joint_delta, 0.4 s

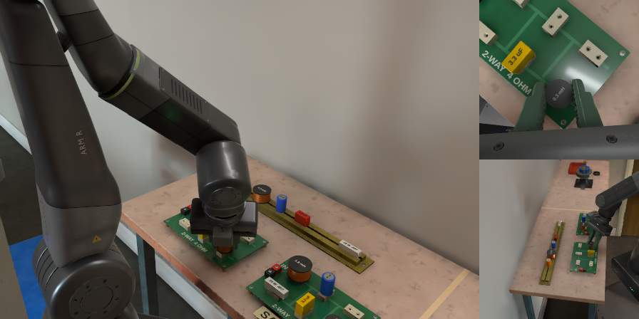R joints 44 5 126 35 38 -80, 265 -163 39, 44 8 -90, 17 -98 0, 27. Torso joints 329. Camera -365 -304 563, 86 16 -47, 21 -98 4

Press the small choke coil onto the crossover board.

R500496498496505506516
